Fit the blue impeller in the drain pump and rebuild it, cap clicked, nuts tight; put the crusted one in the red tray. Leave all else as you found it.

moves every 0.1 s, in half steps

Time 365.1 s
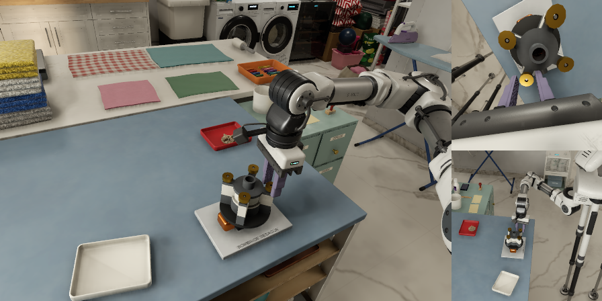C536 R531612370500600500457500590033e614567405

R500500500500380500500
R502500499500380500500e501510502
R500500500498380501500e504492499
R500502500498380501500
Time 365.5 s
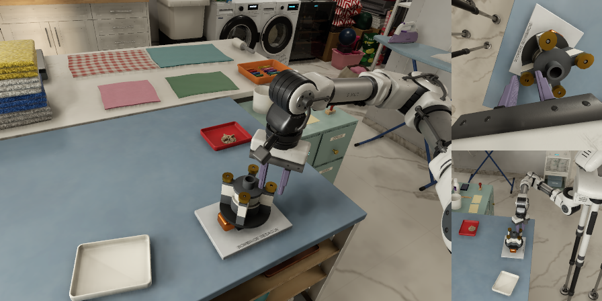C536 R532612369500600500404500528033e614567405

R500500500500380500500
R500500500501380502500e499496498
R500500500500380500500e499488498
R500500500500380500500
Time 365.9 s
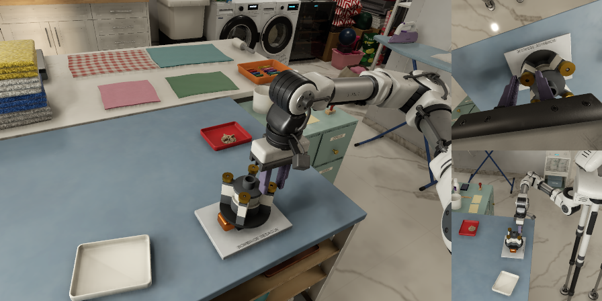C536 R532612369500600500416500446033e614566404

R499500498498378501500e500500500
R500500500498380501500e504492499
R500500500500380500500
R500500500500388500467
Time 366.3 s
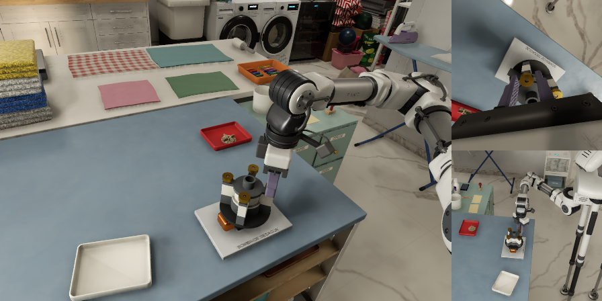C536 R532612369500600500474500403033e614568405

R498500501500426500500
R500500500500470500500
hold
hold
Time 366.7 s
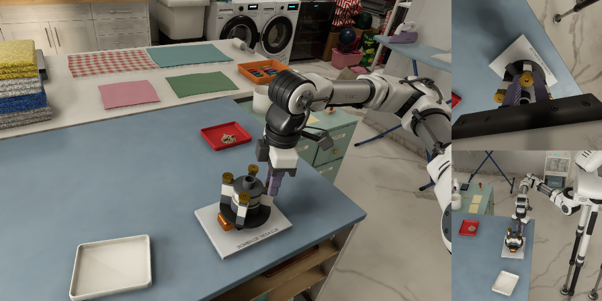C536 R531612369500600500507500400023e613570405

hold
R500500500500508500500
R500500500500546500500
R500500500500590500500
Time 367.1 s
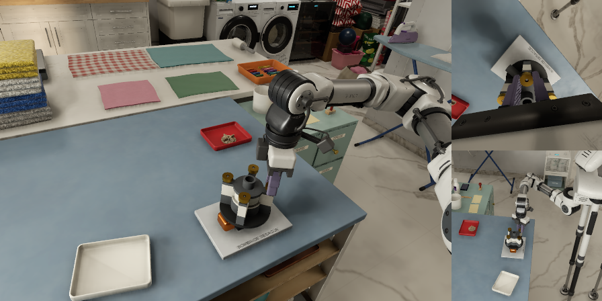C536 R531612369500600500486500401023e614569405

R500500500500616500500
R500500500500620500500
R500500500500620500500
R501500502501620498500
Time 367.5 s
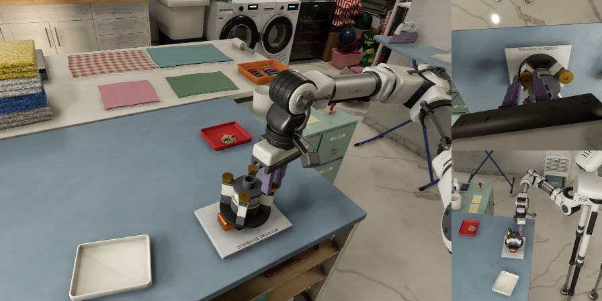C536 R531612369500600500423500436023e615563404

R501500502499620498500
R501500502500620500500
R501500502502620499500
R501500502501620498500
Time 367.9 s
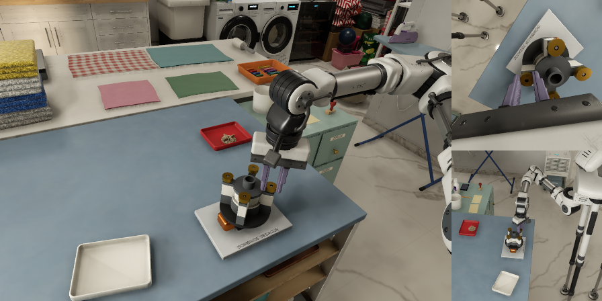C536 R531612369500600500403500525023e616555402

R501500502501622498500
R501500502501622498500
R501500502499620498500e500480494
R501500502499620498500e501486496
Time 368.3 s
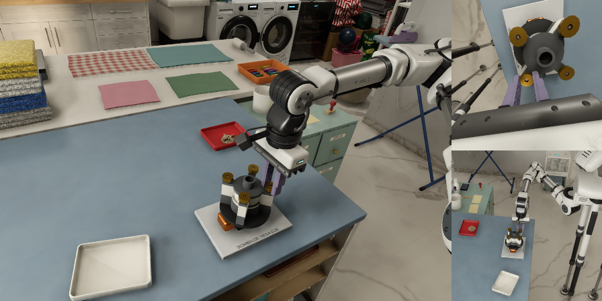C536 R531612369500600500455500589023e617547400

R501500502499620498500e498500501
R501500502499620498500e500498500
R501500502499620498500e498502501
R501500502499620498500e498502501
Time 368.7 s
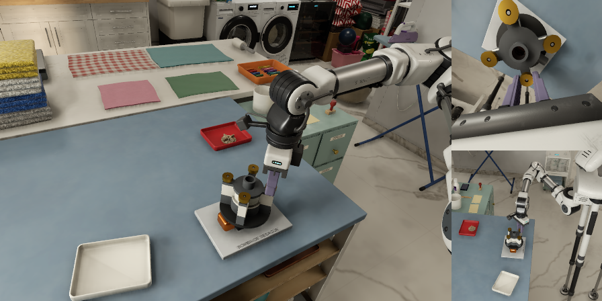C536 R531612369500600500527500596023e617547399

R501500502499622498500e499494498
R501500502499622498500e501502502
R501500502501620498500e501498502
R501500502501620498500e497510505
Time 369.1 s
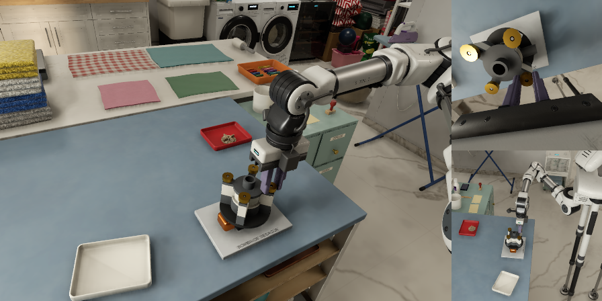C536 R531612369500600500590500544023e617547400

R501500502499620498500
R501500502499620498500e499506502
R502500501501620498500e498498501
R501500502501614498510
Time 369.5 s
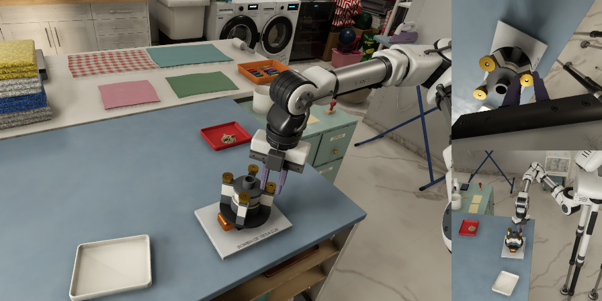C536 R531612369499600500588500453023e617548400

R502500501499574498500
R501500502499530498500
hold
hold
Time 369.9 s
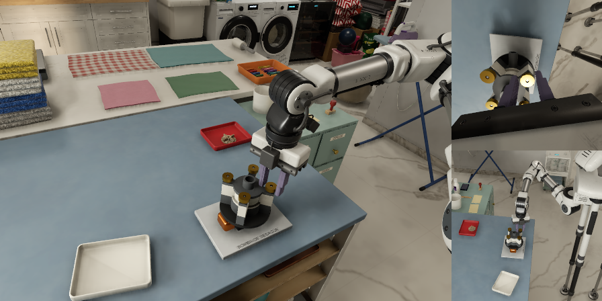C536 R531612370500600500575500434033e617544399

hold
R502500499500452500500
R502500499500406500500
R500500500500380500500e499550517
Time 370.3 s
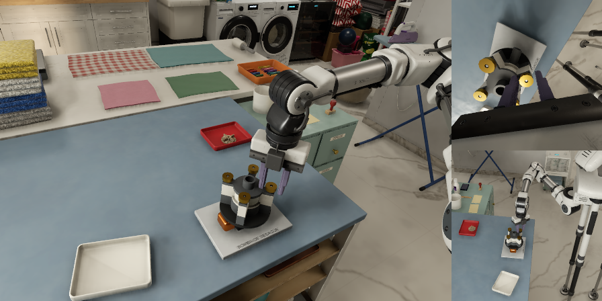C536 R532612369500600500595500470033e617547400

R498500501501378502500
R499500498501378502500
R499500498500380500500
R500500500500380500500e493542510
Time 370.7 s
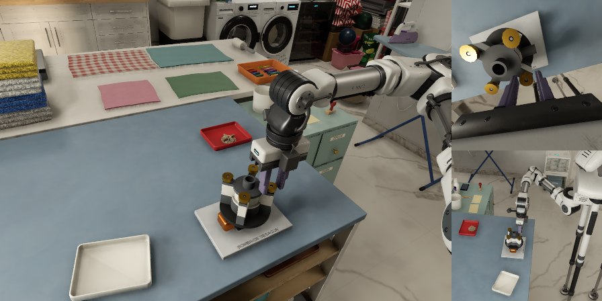C536 R532612369500600500585500552033e616556402

R500502500500378500500
R500500500500378500500
R500500500500378500500
R500500500500380500500e491538507
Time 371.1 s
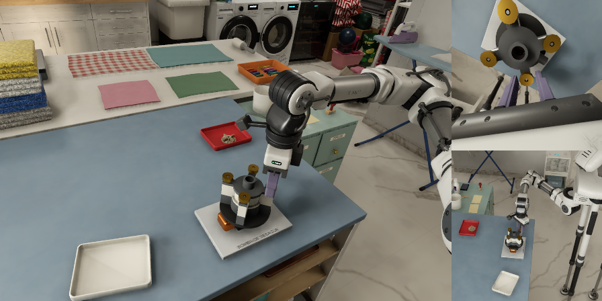C536 R532612369500600500517500599033e615564404

R500502500498380501500
R500500500498378501500e500502500
R500500500500378500500
R500500500501380502500
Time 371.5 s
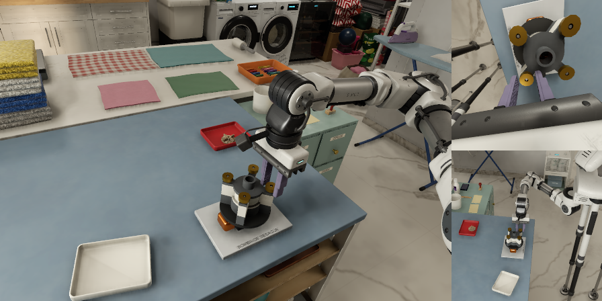C536 R532612369500600500437500577033e614567405

R499500498499380502500e504498499
R500500500498378501500e501486498
R500500500500378500500
R500500500500378500500e498502501
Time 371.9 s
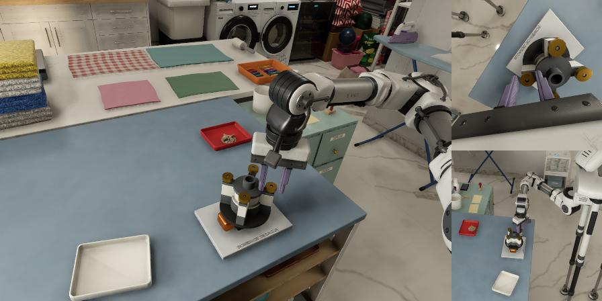C536 R532612369500600500400500503033e614568405

R500500500500380500500e500496500
R500500500500380500500
R500500500500378500500e502500501
R500500500500378500500e506490500
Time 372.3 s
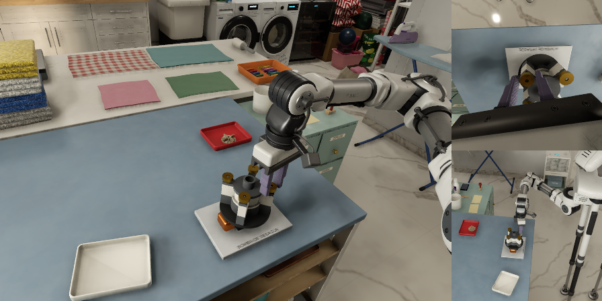C536 R532612369500600500432500427033e614568405

R500500500500378500500
R500500500498378501500
R498500501498386501467
R500500500500426500500
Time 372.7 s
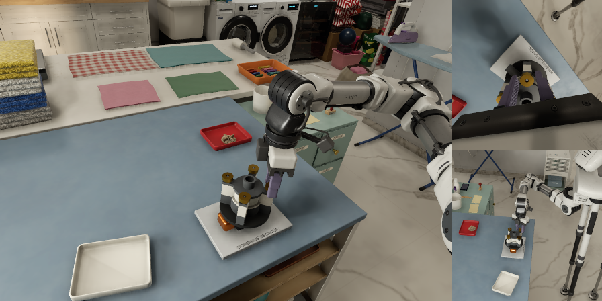C536 R531612369500600499506499400033e613571405

hold
hold
hold
hold
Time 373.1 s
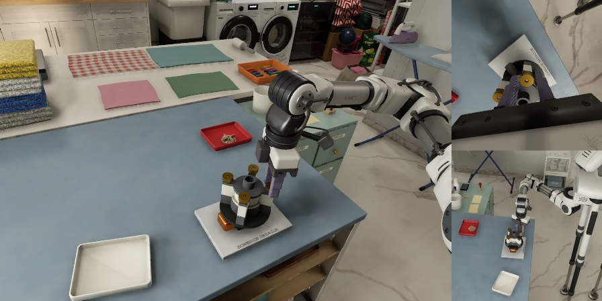C536 R532612369500600500511500401033e613571405

hold
hold
R500500500500508500500
R500500500500546500500
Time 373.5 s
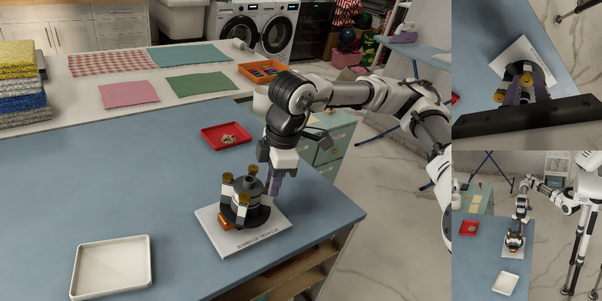C536 R532612369500600500506500400023e613571405

R500500500500590500500
R500500500500616500500
R500500500500622500500
R500500500500622500500
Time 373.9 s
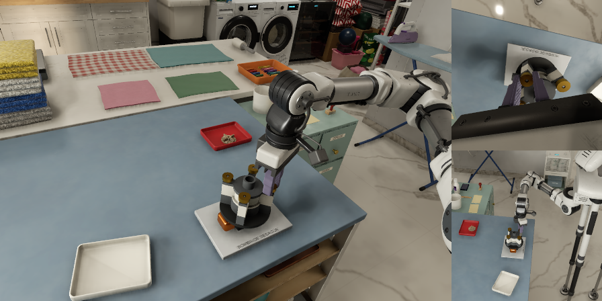C536 R532612369500600500433500426023e614566404

R501500502500620500500
R501500502500620500500
R501500502499622498500
R501500502499622498500
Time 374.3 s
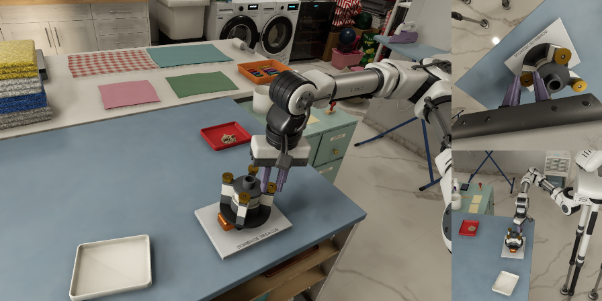C536 R531612369500600499400500501023e616559403

R501500502501622498500
R501500502501622498500
R501500502501622498500
R502500501499622498500
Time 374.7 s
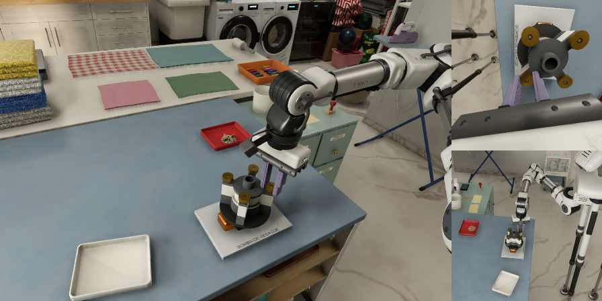C536 R531613369500600500435500576023e617550401

R502500501499622498500e502480493
R502500501499622498500e501488496
R502500501499620498500e499506502
R502500501499620498500e498498499
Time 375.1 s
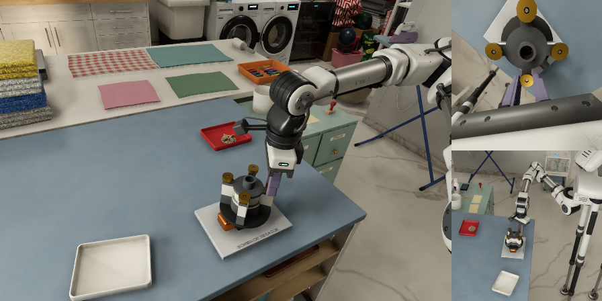C536 R531613369499600500515500599023e617547400

R502500501499622498500e501506502
R502500501499622498500e498500501
R502500501499622498500e498496499
R502500501499622498500e498500501
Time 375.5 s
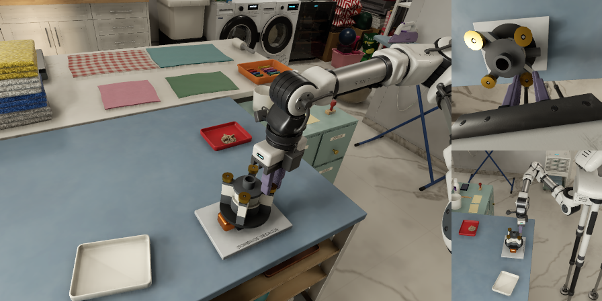C536 R531613369499600500578500562023e617547400

R502500499499622498500e499494498
R502500499499620498500e499506502
R502500499499620498500e500496500
R502500499498622499500
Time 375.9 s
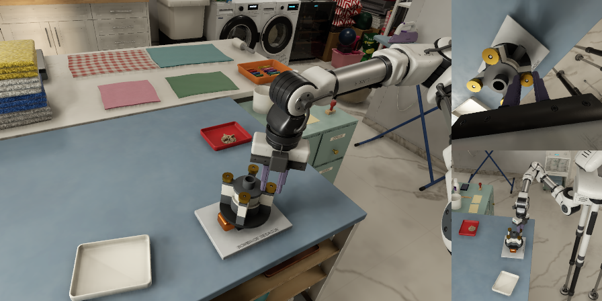C536 R531613369500600501598500483023e617547399

R502500499498614499510e503490497
R500500500499574498500e497512505
R500500500499530498500
hold
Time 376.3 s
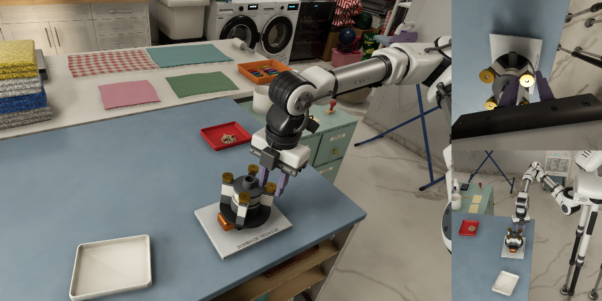C536 R531613369500600500575500434033e617546399

hold
hold
R500500500500456500500
R500500500500412500500
R500500500499388502500e499544513
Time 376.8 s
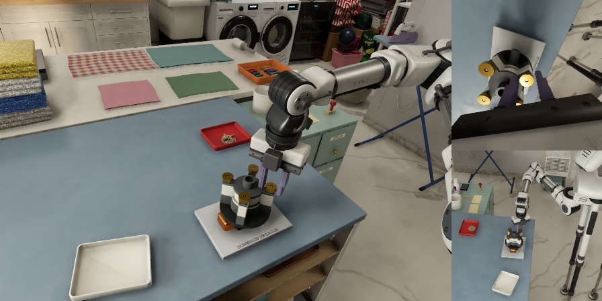C536 R531613369500600500586500449033e616549400

R500500500498386501500
R500500500500386500500e497544513
R500500500500388500500
R499502498500388500500
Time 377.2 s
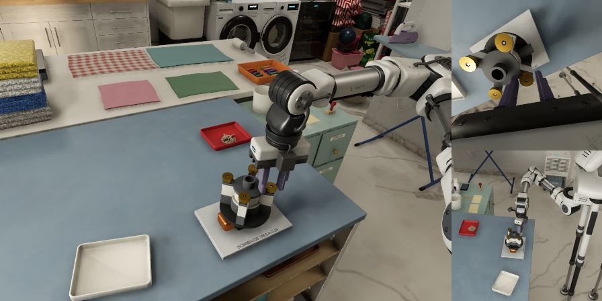C536 R532613369500600500593500536033e616558403

R500502500501386502500
R500500500501386502500e496540507
R500500500500388500500
R500500500500388500500
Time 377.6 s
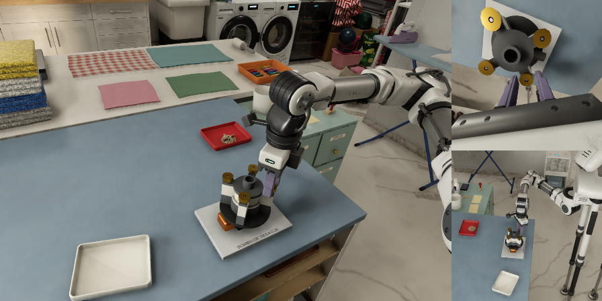C536 R532613369500600500549500587033e615565404

R500500500500386500500
R500500500500386500500e498504501
R500500500500386500500e502492499
R500500500500388500500
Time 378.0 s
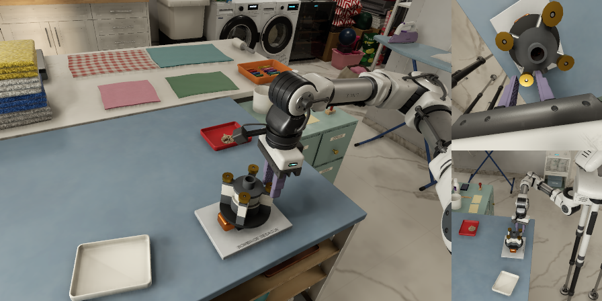C536 R532613369500600500462500593033e614567405

R500500500498388501500e500502500
R500500500498386501500e499494498
R500500500500386500500
R500500500500386500500e499512502
